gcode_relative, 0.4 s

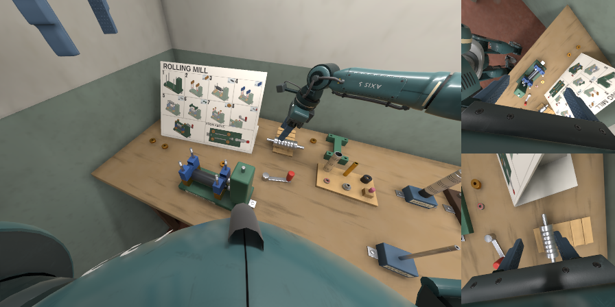R 560 -159 105, 8 24 -97, 96 -28 1, 62. L 360 218 427, 0 0 -100, 98 18 0, 110. Base. Head 4 48. Camera 108 5 473, 67 5 -74, 7 -100 0

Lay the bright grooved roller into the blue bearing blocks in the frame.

T1 G91 G1 X13.4 Y-26.8 Z-23.9 A0.6 B-0.1 C0.1 S61.9
